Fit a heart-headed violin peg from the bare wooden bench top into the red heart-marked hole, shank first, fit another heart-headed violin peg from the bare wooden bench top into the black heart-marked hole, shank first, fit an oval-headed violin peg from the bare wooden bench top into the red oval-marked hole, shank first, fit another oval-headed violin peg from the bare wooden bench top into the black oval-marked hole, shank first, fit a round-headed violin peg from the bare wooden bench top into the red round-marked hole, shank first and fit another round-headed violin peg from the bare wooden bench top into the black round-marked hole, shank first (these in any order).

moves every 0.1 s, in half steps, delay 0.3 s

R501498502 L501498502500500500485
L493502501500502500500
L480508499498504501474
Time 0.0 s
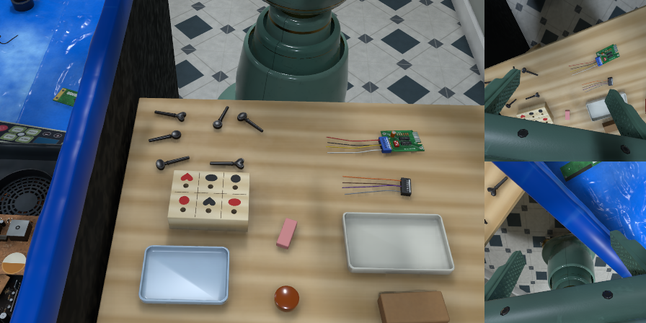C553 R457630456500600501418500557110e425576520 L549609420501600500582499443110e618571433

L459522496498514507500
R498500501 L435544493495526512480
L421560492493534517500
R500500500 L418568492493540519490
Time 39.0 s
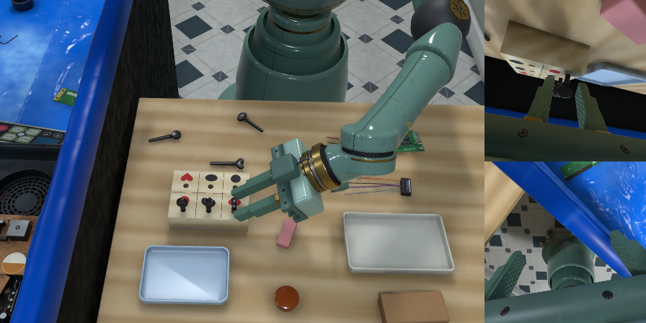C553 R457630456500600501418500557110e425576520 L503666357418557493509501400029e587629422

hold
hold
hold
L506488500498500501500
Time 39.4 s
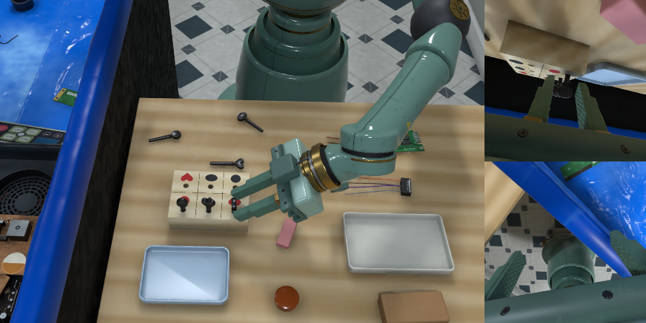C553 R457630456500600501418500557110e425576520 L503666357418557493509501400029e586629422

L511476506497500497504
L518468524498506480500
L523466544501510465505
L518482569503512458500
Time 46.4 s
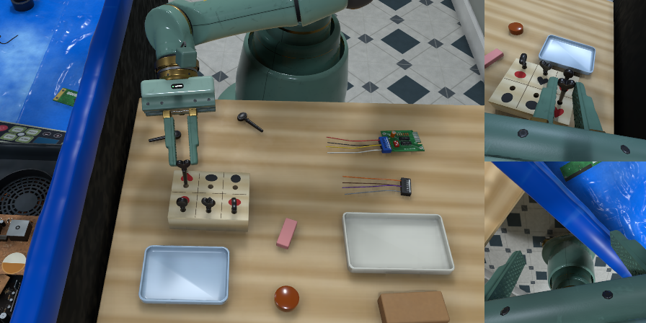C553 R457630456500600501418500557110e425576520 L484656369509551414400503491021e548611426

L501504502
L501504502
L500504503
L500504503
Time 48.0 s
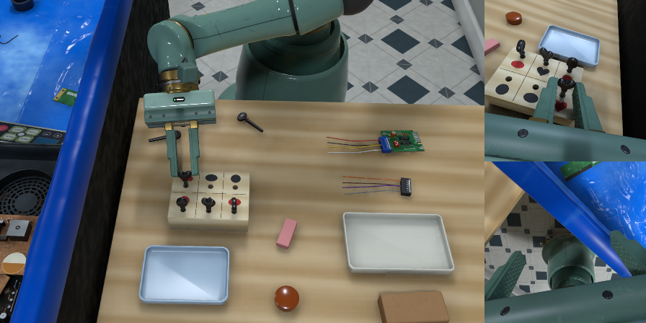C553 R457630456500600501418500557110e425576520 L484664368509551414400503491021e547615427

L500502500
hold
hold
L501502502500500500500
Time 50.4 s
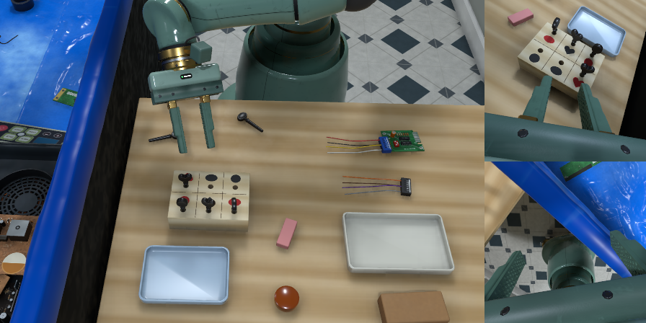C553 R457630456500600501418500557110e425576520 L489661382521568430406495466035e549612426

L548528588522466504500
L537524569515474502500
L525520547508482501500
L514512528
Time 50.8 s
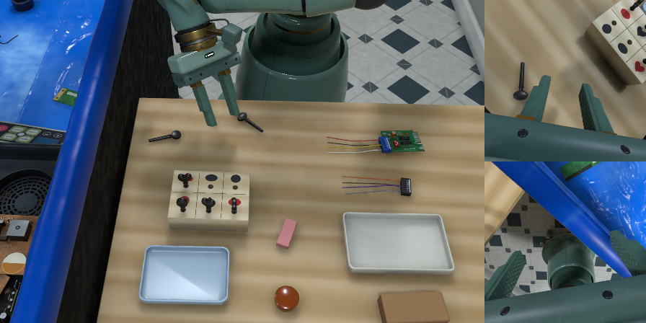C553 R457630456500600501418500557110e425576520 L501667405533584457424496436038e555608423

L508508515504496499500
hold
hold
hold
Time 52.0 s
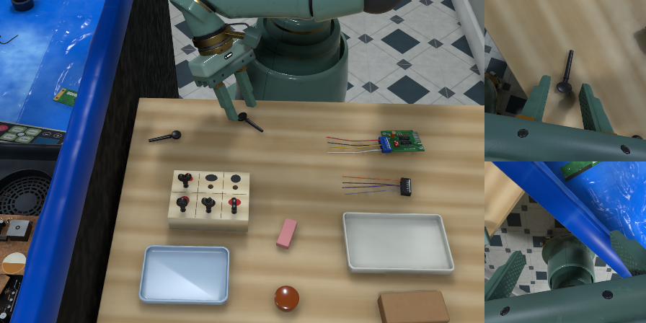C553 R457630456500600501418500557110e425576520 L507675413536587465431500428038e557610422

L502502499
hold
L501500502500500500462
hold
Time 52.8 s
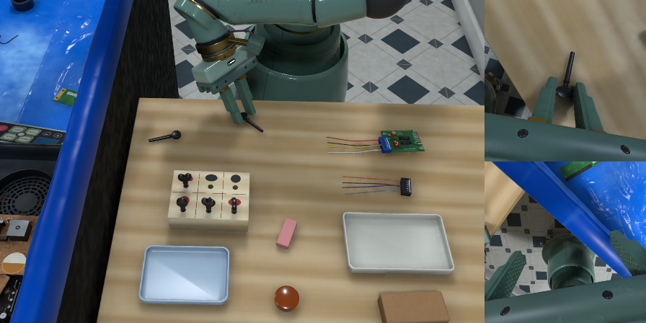C553 R457630456500600501418500557110e425576520 L508677413536587465431500428021e558612422

L499488498500498503500
L498476494502496509500
L495464486510488526500
L493460474517480544500
L492464467519476552500
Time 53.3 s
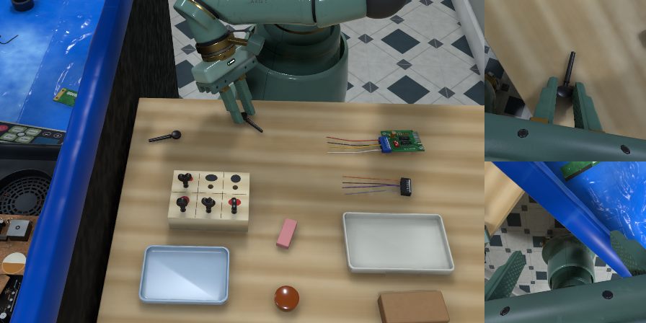C553 R457630456500600501418500557110e425576520 L508676412535587466431499427021e559611422

L488468462519476555500
L487468461518476554500
L487468455518476554500
L486472454519476555500
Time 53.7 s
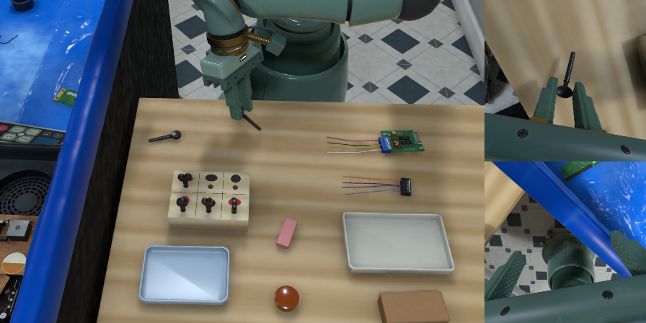C553 R457630456500600501418500557110e425576520 L506669407513597479443490418021e571611419

L486472451519476555500
L485472447518476556500
L482472444518476556500
L481472442518476554500
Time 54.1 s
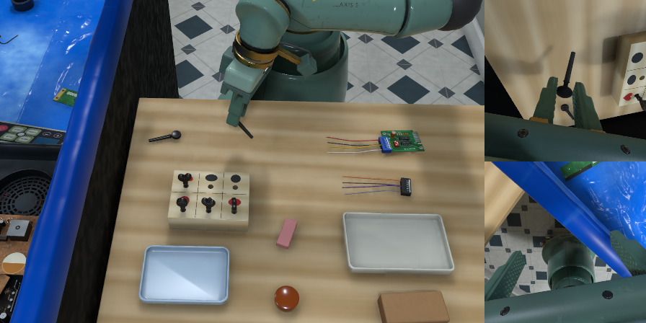C553 R457630456500600501418500557110e425576520 L503663398476597492465484408021e587615419

L480474438518476554500
L480478432519476555500
L482484431518478554500
L484496442513482539500
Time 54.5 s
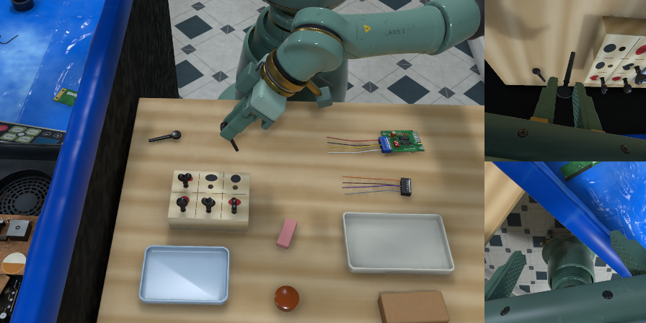C553 R457630456500600501418500557110e425576520 L499657386440580497488488401021e596622421

L487506458508486525500
L491510478503492513500
L496510493
L499504498500500503500
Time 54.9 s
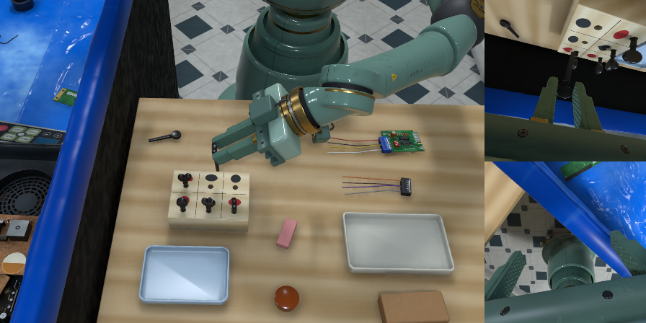C553 R457630456500600501418500557110e425576520 L495653372416554495506500400021e594630423

hold
hold
hold
L500502503
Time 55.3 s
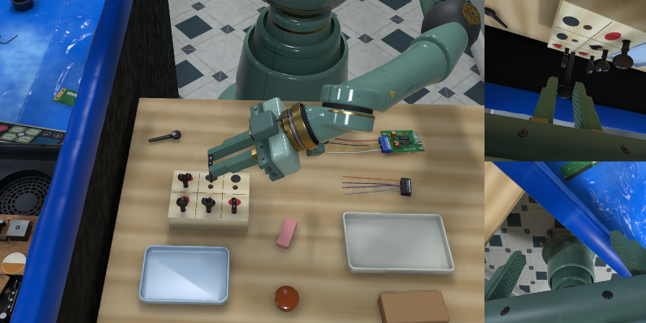C553 R457630456500600501418500557110e425576520 L494655368413549493510502400021e592632424

L500506503502500499500
L498510504
L497510503
L498508501
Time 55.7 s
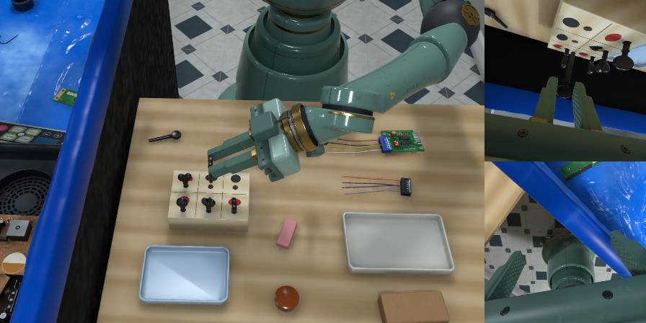C553 R457630456500600501418500557110e425576520 L494656369413549493509503400021e592632424

L501508502
L501506502
hold
L498502501
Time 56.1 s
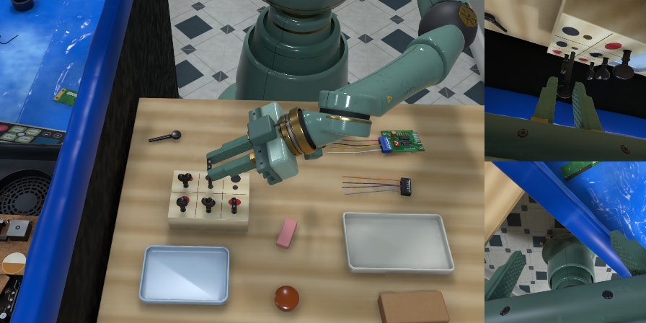C553 R457630456500600501418500557110e425576520 L493658369413549493510503400021e592633424

L501504502
L501504502
L501502502
L500504500
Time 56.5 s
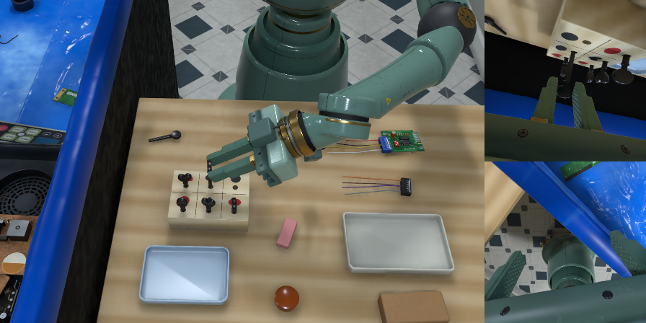C553 R457630456500600501418500557110e425576520 L493659369413549493509503400021e591634425

L500506500
L501510502
L501510502
L501510502
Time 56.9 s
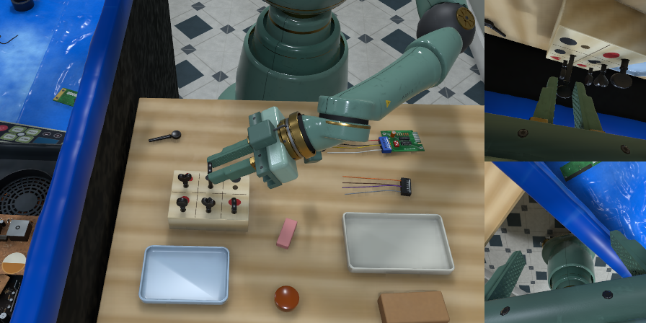C553 R457630456500600501418500557110e425576520 L493660369413549493509503400021e591634425

L501510502
L500510500
L500508500
L501508502
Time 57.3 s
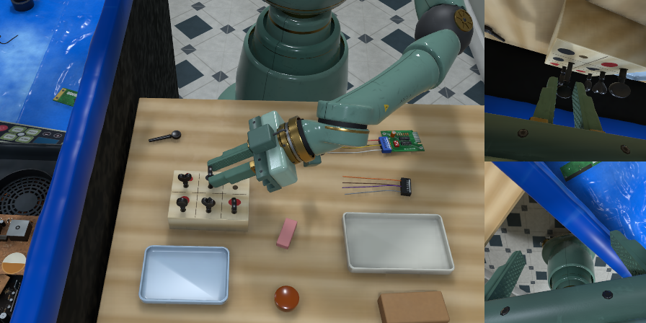C553 R457630456500600501418500557110e425576520 L494663369413549493509503400021e591635425

L501508502
L500508500
L498506501
L500504503
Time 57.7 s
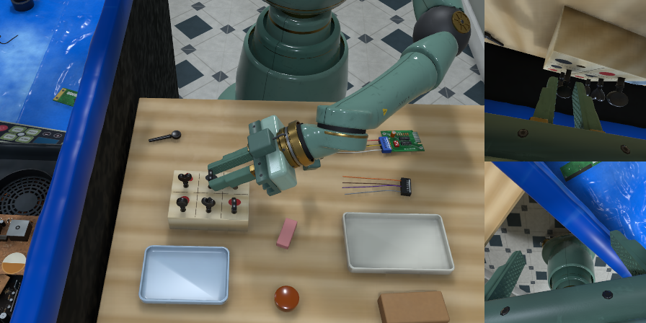C553 R457630456500600501418500557110e425576520 L494665369413549493509503400021e590636426

L501502502
hold
hold
L501502502500500497510
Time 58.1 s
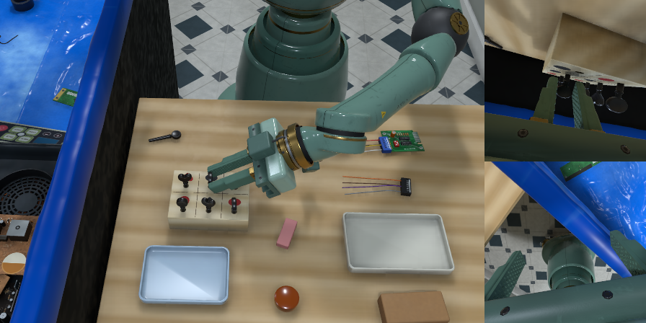C553 R457630456500600501418500557110e425576520 L493666369413549493509503400021e590637426

L501502502500500497508
hold
hold
hold
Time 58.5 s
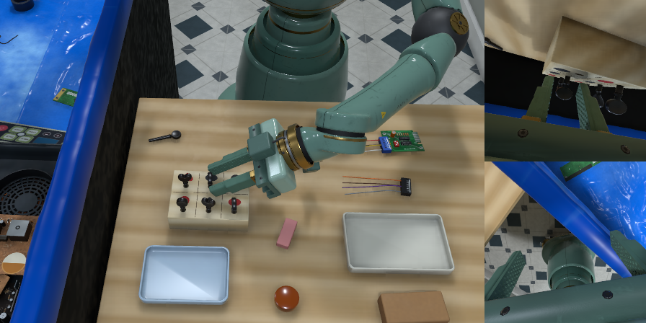C553 R457630456500600501418500557110e425576520 L494667369414550493509503400031e590637426

hold
L506484500500500503500
L511468504500502500500
L515456514508506485500
L512452529515510466505
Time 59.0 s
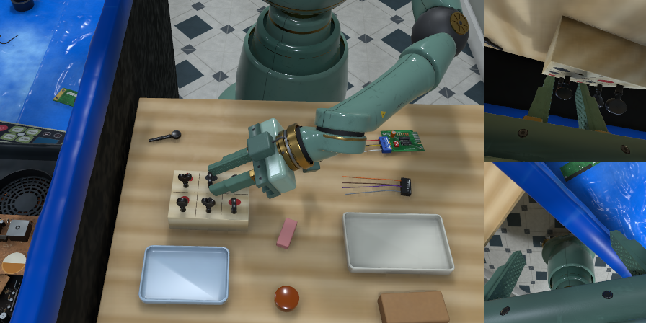C553 R457630456500600501418500557110e425576520 L494666369414550493509503400029e590637426

L491474553514506453500
L467502572508500448500
L451524580500494455500
L445534583495492467500
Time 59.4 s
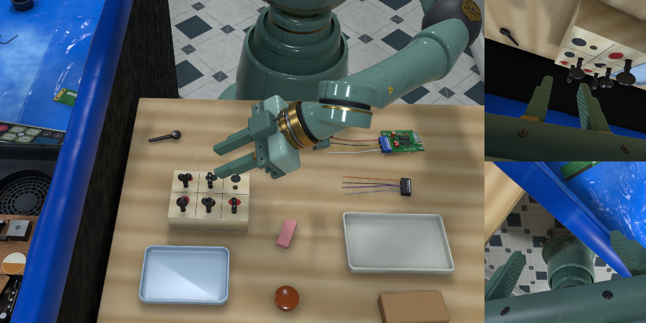C553 R457630456500600501418499557110e425576520 L496658373423563501506509401034e592630423

L447540582493492477500
L448542577492492485500
L458534558495494491500
L473524539496496495500
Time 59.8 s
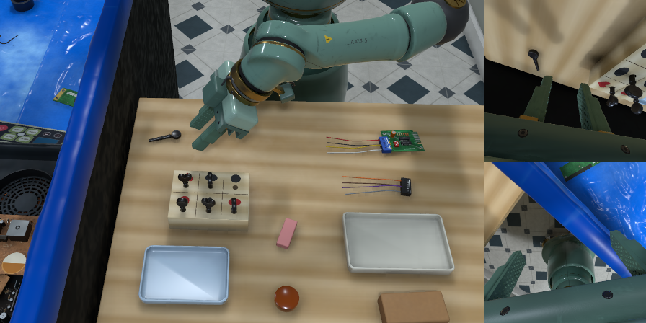C553 R457630456500600501418499557110e425576520 L484665393446584496514504401034e581623420

L487514522
L496508511
L500504506
hold
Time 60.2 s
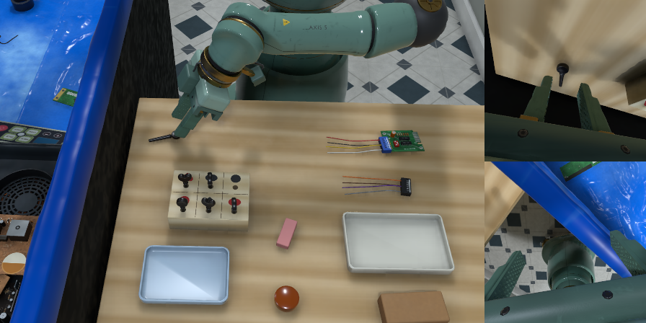C553 R457630456500600501418499557110e425576520 L477671402450586491518500402034e576625421

hold
L496506501502500499500
L492514499
L492520499
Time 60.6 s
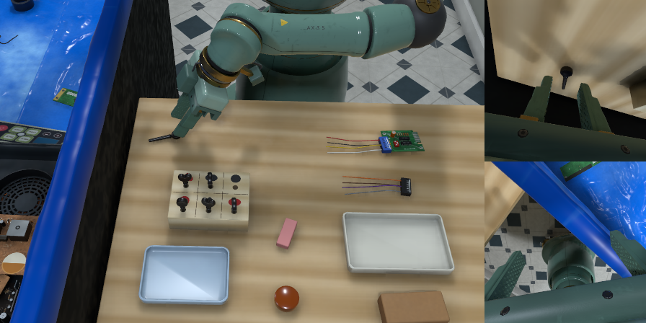C553 R457630456500600501418500557110e425576520 L477672402450586491517500402034e576626422

L492522499499498498500
L492518499
L494514500500500500500
L497510500
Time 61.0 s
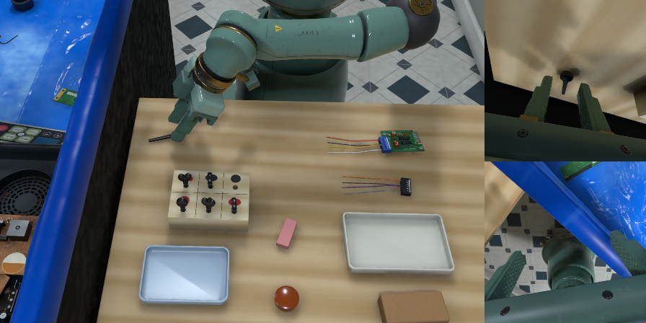C553 R457630456500600501418499557110e425576520 L475676402451587491518500402034e573628422

L497504500
L497504500
hold
L498504501500500500466
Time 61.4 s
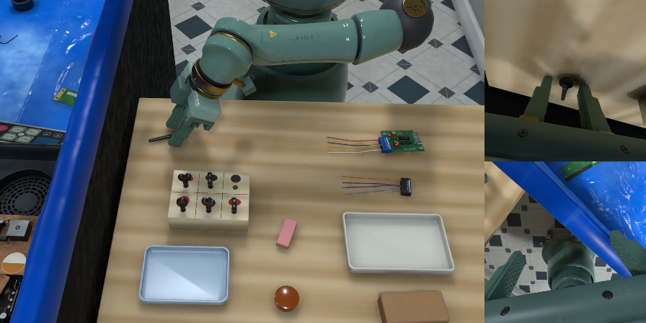C553 R457630456500600501418499557110e425576520 L474678402451587491518500402034e572629423

hold
hold
hold
L500504500
hold
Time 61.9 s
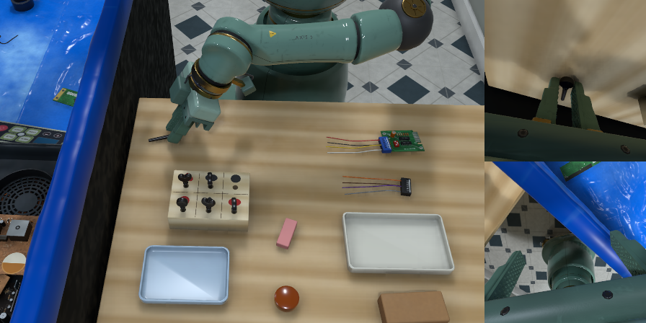C553 R457630456500600501418499557110e425576520 L474678402451587491518500402017e571629423

hold
L502490499497502497500
L505478496495508491500
L509466489486522478500e478458490
L515462484475534466500
L520464480471540459500
L523470477470540457500
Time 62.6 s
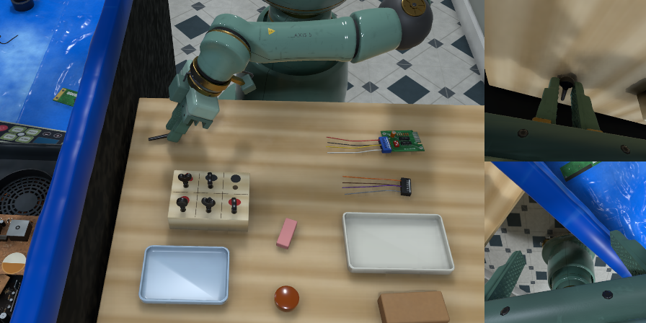C553 R457630456500600501418500557110e425576520 L474676401454588491515498401017e571627423

L524474476470538457500
L526474475469540456500
L526472472469540456500
L529472469469540458500
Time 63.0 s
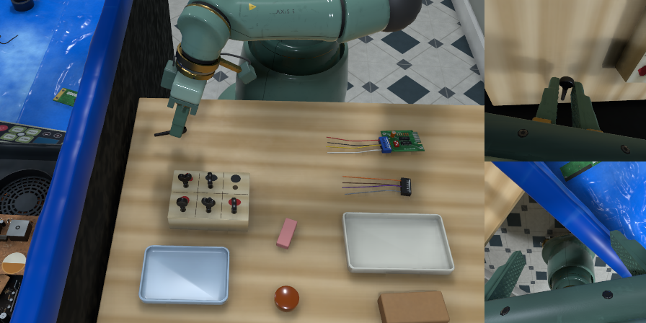C553 R457630456500600501418499557110e425576520 L478669397476595482484478404017e563617421

L530474468469540458500
L532476467470540457500
L531476465470540457500
L532476464470540457500
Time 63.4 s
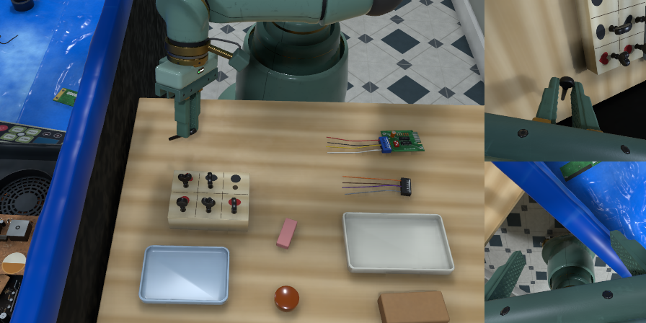C553 R457630456500600501418500557110e425576520 L484663391499593464447469421017e556611422

L537476460469540458500
L539478460470538460500
L541480456471538459500
L540484454471538459500e536492490
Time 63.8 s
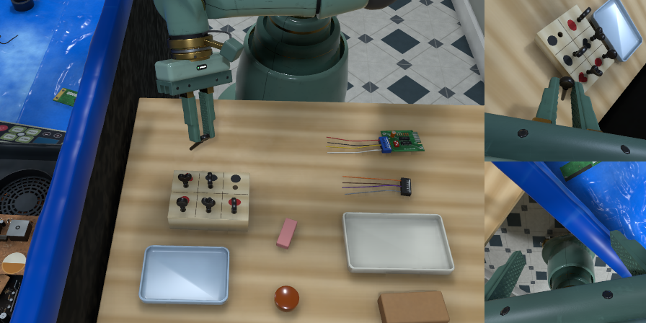C553 R457630456500600501418500557110e425576520 L491658382513580442417477449017e556608422

L535494461477532467500
L527502471483522478500
L518508481491512489500
L508508493497504497500
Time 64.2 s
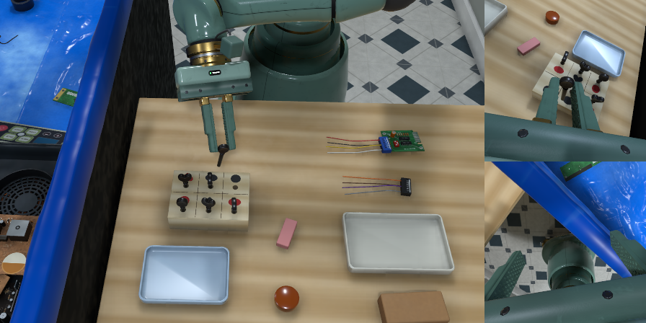C553 R457630456500600501418500557110e425576520 L500654373515561422402498480017e563607420

hold
L501500502
hold
hold
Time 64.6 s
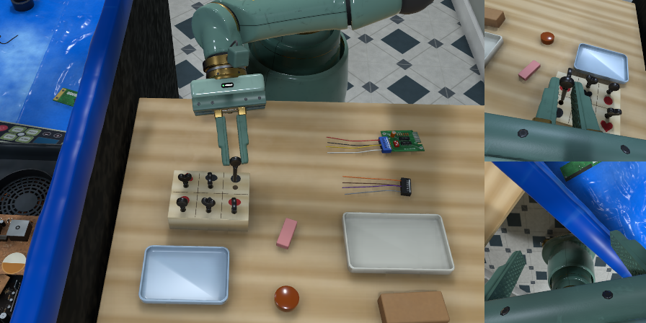C553 R457630456500600501418500557110e425576520 L504655368512553416401507491017e567608419

hold
L500502500
L500508500
L500510500499500498500
L501510502
L501508502
